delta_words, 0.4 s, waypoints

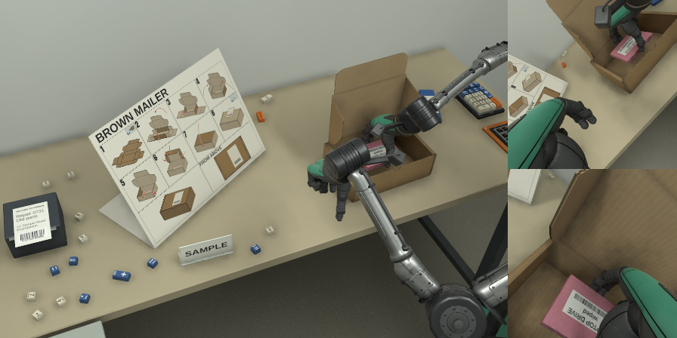R 310 1025 1097, 0 100 -1, -41 1 91, 71, tips 15 4 125, 24 90 125, 7 90 125, -10 43 56, -22 42 51. L 166 931 846, 2 99 -10, 15 -11 -98, 71, tips 15 -4 125, 24 -89 125, 7 -90 125, -10 -40 66, -22 -39 60. Base. Camera 1089, 0 70 71, 100 0 0

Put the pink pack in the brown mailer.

R down 41 tipaway 0 close 15t501521499i499490500m500489499r500500500l500500500 L up 1 open 1t501501500i500500500m500500500r500500499l500500500 B500500500
